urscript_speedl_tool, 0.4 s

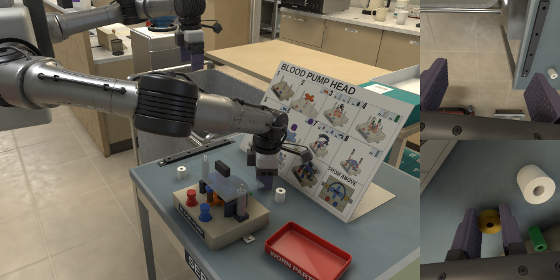R 137 540 754, 0 100 0, -5 0 -100, 25. L -62 314 1098, 0 100 0, 38 0 -92, 94. Base. Camera 563, 0 48 88, 100 1 0

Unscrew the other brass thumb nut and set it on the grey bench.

speedl(in_tool([0.000, 0.000, 0.014, 0.00, 0.00, 0.00]), a=5) # right
rq_move(141) # right
speedl(in_tool([0.000, 0.000, 0.000, 0.00, 0.00, 0.00]), a=5) # left
rq_move(0) # left
set_base([0.000, 0.000, 0.000])
